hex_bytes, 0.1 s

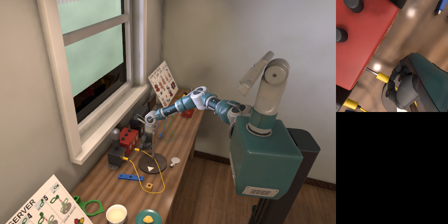R -108 963 1095, -34 64 -69, 19 77 61, 0, tips 17 36 107, 19 52 109, 6 44 68, -10 42 60, -21 41 54. Base. Camera 1006, 3 52 85, 100 -6 0

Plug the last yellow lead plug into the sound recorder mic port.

800800800800800800FE9800800800800800800800800800800800800800800800800800800
